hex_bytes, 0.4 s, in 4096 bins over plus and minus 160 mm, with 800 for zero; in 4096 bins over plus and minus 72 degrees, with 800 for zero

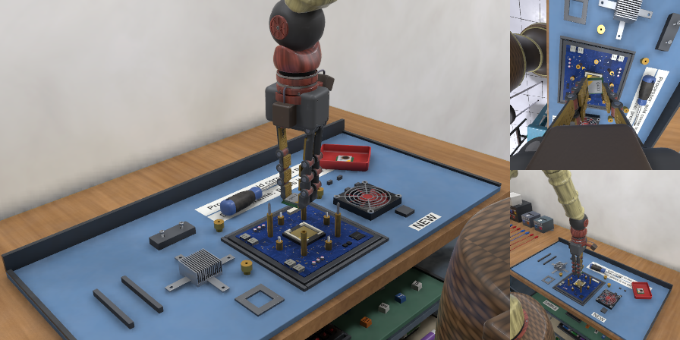R 49 480 913, -2 100 0, -81 -1 58, 29. Camera 596, -2 43 90, 100 4 0

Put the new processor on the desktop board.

7A87C8A067F67FD94DD32
